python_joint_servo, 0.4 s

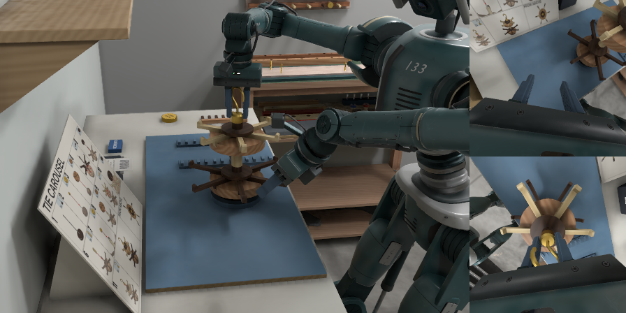R joints 101 41 -87 103 -79 98 -7, 447 -165 247, 0 0 -100, 94 -35 0, 29. L joints 120 53 -125 127 -103 36 33, 446 113 196, 43 -47 -78, -74 -67 -1, 52. Torso joints 444. Base. Camera 759 1068 756, -22 -87 -44, -97 24 1
right.servo_j([1.767, 0.723, -1.518, 1.789, -1.387, 1.710, -0.128])
right.gripper.move(0.029)
left.servo_j([2.091, 0.921, -2.177, 2.218, -1.800, 0.631, 0.573])
left.gripper.move(0.052)
torso.move(0.444)
base.move(0.000, 0.000, 0.000)

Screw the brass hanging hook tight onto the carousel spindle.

right.servo_j([1.795, 0.721, -1.564, 1.792, -1.372, 1.687, 0.739])
right.gripper.move(0.000)
